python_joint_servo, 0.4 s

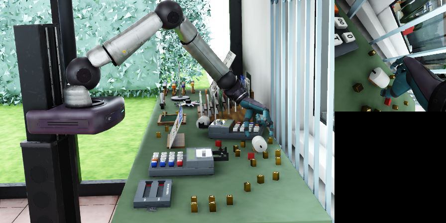R joints -27 59 14 79 97 -42 -104, 624 269 66, 9 -40 -91, 98 21 0, 49, tips 15 3 125, 15 90 126, 6 44 74, -10 40 66, -21 39 60. Torso joints 719. Base. Camera 708 -1361 501, -25 95 -21, 97 25 -5
arm.servo_j([-0.464, 1.034, 0.250, 1.372, 1.700, -0.742, -1.810])
arm.gripper.move(0.049)
arm.move_thumb(0.015, 0.003, 0.125)
arm.move_index(0.015, 0.090, 0.126)
arm.move_middle(0.006, 0.044, 0.074)
arm.move_ring(-0.010, 0.040, 0.066)
arm.move_little(-0.021, 0.039, 0.060)
torso.move(0.719)
base.move(0.000, 0.000, 0.000)

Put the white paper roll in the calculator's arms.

arm.servo_j([-0.477, 1.093, 0.228, 1.354, 1.656, -0.722, -1.749])
arm.gripper.move(0.042)
arm.move_thumb(0.015, 0.007, 0.125)
arm.move_index(0.015, 0.083, 0.126)
arm.move_middle(0.006, 0.044, 0.075)
